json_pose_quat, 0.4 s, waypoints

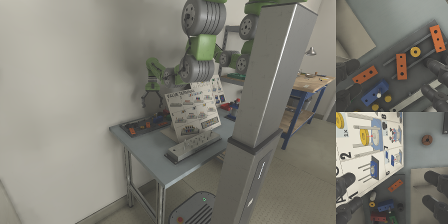R 496 -380 290, 0 0 -100, -100 3 0, 89, tips 18 -55 147, 18 50 147, -18 50 147, -18 -50 147. L 487 117 162, -21 15 -96, 58 82 0, 89, tips 18 55 147, 18 -50 147, -18 -50 147, -18 50 147. Base. Camera -329 688 551, 69 -60 -40, -64 -77 4
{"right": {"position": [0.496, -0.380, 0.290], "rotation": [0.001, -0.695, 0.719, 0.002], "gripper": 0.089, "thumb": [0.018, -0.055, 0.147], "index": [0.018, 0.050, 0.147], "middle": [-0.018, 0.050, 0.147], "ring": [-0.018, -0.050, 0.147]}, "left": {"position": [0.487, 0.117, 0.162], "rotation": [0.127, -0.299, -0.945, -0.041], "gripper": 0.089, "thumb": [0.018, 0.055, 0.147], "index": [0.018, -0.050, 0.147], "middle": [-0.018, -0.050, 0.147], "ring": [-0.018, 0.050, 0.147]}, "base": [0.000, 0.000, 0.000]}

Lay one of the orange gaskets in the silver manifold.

{"right": {"position": [0.484, -0.433, 0.284], "rotation": [-0.002, -0.695, 0.719, -0.001], "gripper": 0.061, "thumb": [0.018, -0.042, 0.147], "index": [0.018, 0.032, 0.147], "middle": [-0.018, 0.033, 0.147], "ring": [-0.018, -0.032, 0.147]}, "left": {"position": [0.462, 0.044, 0.111], "rotation": [0.200, -0.045, -0.979, -0.007], "gripper": 0.069, "thumb": [0.018, 0.044, 0.147], "index": [0.018, -0.042, 0.147], "middle": [-0.018, -0.042, 0.147], "ring": [-0.018, 0.042, 0.147]}}
